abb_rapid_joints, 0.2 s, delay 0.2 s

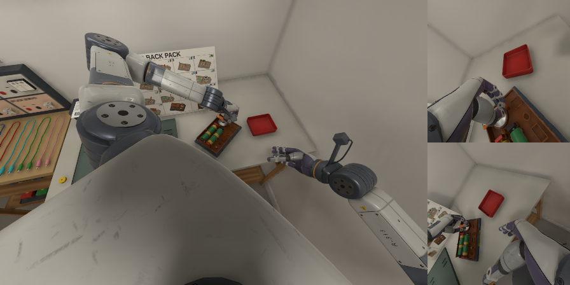R joints 53 37 -76 115 -114 47 -80, 412 64 146, -44 80 -41, 79 12 -61, 96, tips 15 -12 123, 21 106 124, 4 106 125, -13 107 122, -28 104 102. L joints 65 78 -97 123 28 -48 71, 453 323 67, 0 0 -100, -100 3 0, 9, tips 15 -34 124, 24 -57 125, 7 -58 126, -10 -41 58, -21 -40 52. Torso joints 758. Base. Head 47 60. Camera 95 49 631, 33 36 -87, 74 -68 0
T_ROB_R: MoveAbsJ [52.5,37.2,-75.6,114.8,-113.5,47.4,-80.4], vmax, fine, tool0;
T_ROB_R: g_MoveTo 96.0;
T_ROB_R: Set_thumb [15.0,-12.1,123.1];
T_ROB_R: Set_index [21.1,105.7,124.2];
T_ROB_R: Set_middle [4.0,106.4,125.3];
T_ROB_R: Set_ring [-12.5,106.7,121.6];
T_ROB_R: Set_little [-28.1,104.4,102.2];
T_ROB_L: MoveAbsJ [64.5,77.8,-97.3,123.2,28.3,-47.6,70.5], vmax, fine, tool0;
T_ROB_L: g_MoveTo 8.7;
T_ROB_L: Set_thumb [15.2,-34.2,124.1];
T_ROB_L: Set_index [24.0,-57.4,125.3];
T_ROB_L: Set_middle [6.6,-58.4,125.6];
T_ROB_L: Set_ring [-9.8,-40.6,57.8];
T_ROB_L: Set_little [-21.4,-40.0,52.2];
Set_torso [757.5];
Set_base [0.0,0.0,0.0];
Set_head [47.3,60.5];

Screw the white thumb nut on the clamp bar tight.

T_ROB_R: MoveAbsJ [52.5,37.3,-75.6,114.9,-113.6,47.3,-80.4], vmax, fine, tool0;
T_ROB_R: Set_thumb [14.9,-12.0,123.1];
T_ROB_R: Set_index [21.1,105.6,124.3];
T_ROB_R: Set_ring [-12.6,106.7,121.6];
T_ROB_R: Set_little [-28.1,104.3,102.2];
T_ROB_L: MoveAbsJ [68.4,80.5,-100.1,118.4,47.6,-31.0,35.3], vmax, fine, tool0;
T_ROB_L: g_MoveTo 0.0;
T_ROB_L: Set_thumb [15.8,-50.8,118.3];
T_ROB_L: Set_index [22.1,-48.6,122.0];
T_ROB_L: Set_middle [6.2,-50.0,122.1];
T_ROB_L: Set_ring [-10.7,-43.1,55.7];
T_ROB_L: Set_little [-21.6,-41.6,50.5];
Set_base [-0.1,0.0,0.0];
